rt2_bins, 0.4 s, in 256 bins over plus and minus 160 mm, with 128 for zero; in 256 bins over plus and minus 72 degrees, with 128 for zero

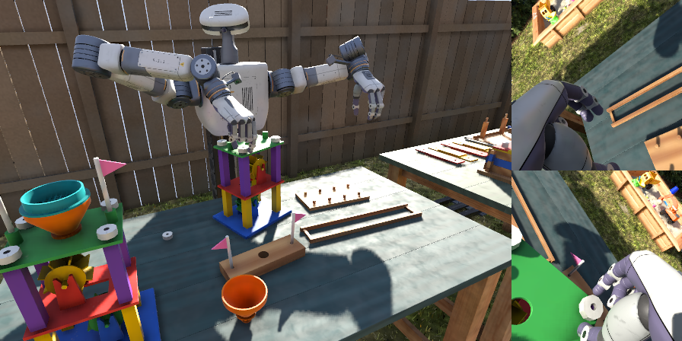R 519 -133 273, 1 0 -100, 88 47 0, 22, tips 15 21 124, 15 74 126, 6 43 74, -10 41 65, -22 40 59. L 479 319 303, 0 0 -100, -100 0 0, 60, tips 15 -9 124, 24 -84 125, 6 -84 125, -10 -40 66, -22 -40 59. Base. Camera 1243 -389 529, -85 34 -40, 39 92 -4

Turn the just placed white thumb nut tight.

0 129 128 128 128 128 193 195 128 128 128 128 128 128 128 128 128 128 127 128 128 127 129 128 128 128 128 128 128 96 128 128 128 128 128 128 128 128 128 128 128 128 128 128 128 128 128 128
